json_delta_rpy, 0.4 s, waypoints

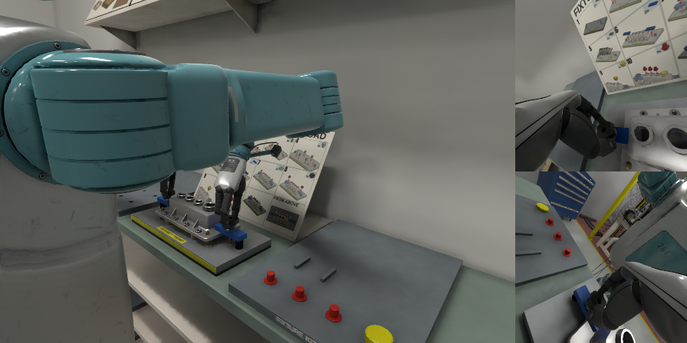R 426 -98 81, 0 0 -100, -98 -19 0, 19, tips 15 24 124, 15 71 126, 7 44 70. L 477 151 82, 0 0 -100, -86 -51 0, 19, tips 15 -23 124, 16 -70 125, 7 -43 71. Base. Camera -76 -456 355, 84 49 -25, 51 -86 4

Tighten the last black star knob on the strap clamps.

{"right": {"position": {"x": 0.3, "y": -0.1, "z": -0.1}, "rotation": {"roll": -0.1, "pitch": -0.2, "yaw": -43.3}, "grip": 0.05, "thumb": {"thumb_x": 1.0, "thumb_y": 8.7, "thumb_z": -1.9}, "index": {"index_x": 0.9, "index_y": -9.4, "index_z": -1.8}, "middle": {"middle_x": 0.0, "middle_y": 0.0, "middle_z": -4.9}}, "left": {"position": {"x": 0.3, "y": 0.4, "z": 0.4}, "rotation": {"roll": 0.1, "pitch": 0.1, "yaw": -39.5}, "grip": 0.04, "thumb": {"thumb_x": 1.1, "thumb_y": -11.7, "thumb_z": -2.2}, "index": {"index_x": 0.9, "index_y": 12.3, "index_z": -2.8}, "middle": {"middle_x": 0.0, "middle_y": 0.0, "middle_z": -4.5}}, "base": {"forward": -0.2, "left": 0.1, "turn_left": 0.0}}
